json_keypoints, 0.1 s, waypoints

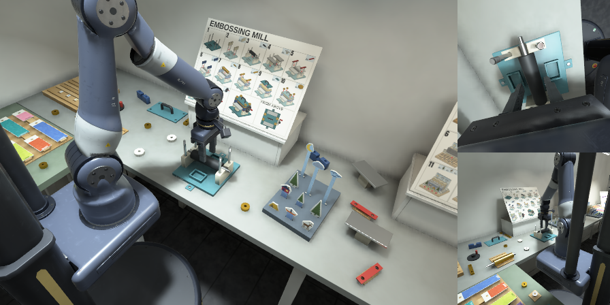R 365 -127 70, 0 0 -100, -100 0 0, 44. Base. Camera -207 -533 702, 65 37 -66, 53 -84 5
{"arm": {"points": [364.9, -126.7, 190.0, 397.0, -127.3, 70.1, 333.3, -127.2, 69.9]}, "base": [0.0, 0.0, 0.000]}

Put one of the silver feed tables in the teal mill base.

{"arm": {"points": [362.3, -140.5, 232.9, 394.3, -141.1, 112.9, 330.6, -140.9, 112.8]}}
